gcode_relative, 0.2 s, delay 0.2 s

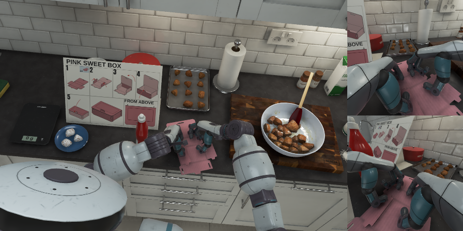R 683 -230 912, -28 37 -89, 78 62 1, 25, tips 24 27 133, 25 89 135, 8 54 93. L 661 -181 916, 12 -45 -88, -96 -28 1, 25, tips 24 -27 134, 25 -89 135, 8 -54 93. Camera -104 -209 2121, 60 7 -79, 20 -98 7

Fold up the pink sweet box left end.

T1 G91 G1 X0.0 Y0.0 Z0.0 A0.0 B0.0 C0.0 S25.6
T2 G91 G1 X-2.0 Y2.7 Z6.3 A0.0 B0.0 C0.0 S26.9
